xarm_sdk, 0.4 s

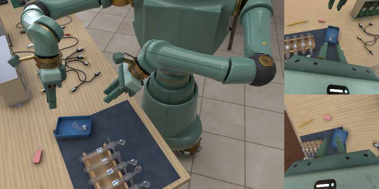R 556 -346 968, 35 -4 -93, -74 -63 -25, 28. L 491 -187 961, 29 -68 -67, -95 -30 -11, 27. Camera 957 12 1527, -65 -12 -75, -19 98 0
right.set_servo_cartesian([555.9, -346.2, 968.0, -164.8, -14.4, -53.6])
right.set_gripper_position(214)
left.set_servo_cartesian([491.2, -186.5, 961.0, -171.0, -47.1, -79.0])
left.set_gripper_position(209)

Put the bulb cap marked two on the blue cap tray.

finish()
